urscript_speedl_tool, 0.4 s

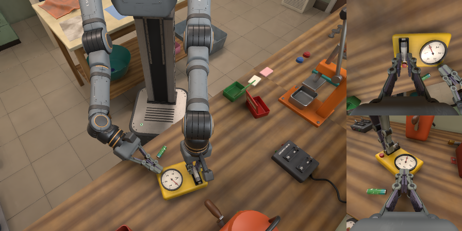R -67 679 272, 78 44 -44, -49 0 -87, 0. L 54 669 269, 2 100 -6, -95 0 -31, 13. Camera 1546, -2 82 58, 100 2 0

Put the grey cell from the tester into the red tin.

speedl(in_tool([0.000, 0.000, 0.000, 0.00, 0.00, 0.00]), a=5) # right
rq_move(255) # right
speedl(in_tool([-0.009, -0.001, 0.001, -0.01, 0.40, 0.00]), a=5) # left
rq_move(255) # left
